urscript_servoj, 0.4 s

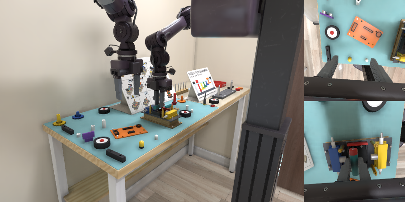R joints 76 11 -113 100 -67 -18 88, 332 -2 81, 0 0 -100, -100 1 0, 17. L joints 99 61 -123 135 -68 -15 -20, 301 221 181, 0 0 -100, -1 -100 0, 73. Torso joints 855. Base. Camera -202 695 364, 61 -74 -29, -77 -64 1
servoj([1.3222, 0.1989, -1.9694, 1.7445, -1.1702, -0.3173, 1.5425]) # right
rq_move(216) # right
servoj([1.7296, 1.0573, -2.1503, 2.3592, -1.1942, -0.2534, -0.3526]) # left
rq_move(86) # left
set_torso([0.855])
set_base([0.000, 0.000, 0.0000])

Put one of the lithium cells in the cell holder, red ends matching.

servoj([1.3107, 0.1966, -1.9768, 1.7334, -1.1545, -0.3309, 1.5320]) # right
rq_move(236) # right
set_base([0.000, 0.000, 0.0003])
